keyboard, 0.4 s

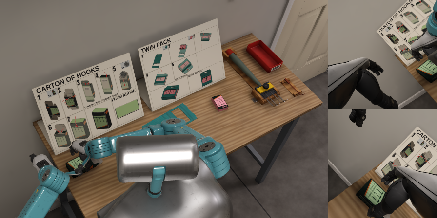R -182 1502 889, -5 100 -5, -64 1 77, 78, tips 15 0 124, 21 93 126, 4 93 125. L -290 1406 775, -10 98 15, 60 18 -78, 85, tips 15 3 124, 22 -97 126, 4 -97 125. Base. Camera 1567, 7 79 61, 100 -9 0

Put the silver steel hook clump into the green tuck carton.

R> d85 r4 w20 k10 q9 j6 L> d37 f26 w42 k3 l1 x1
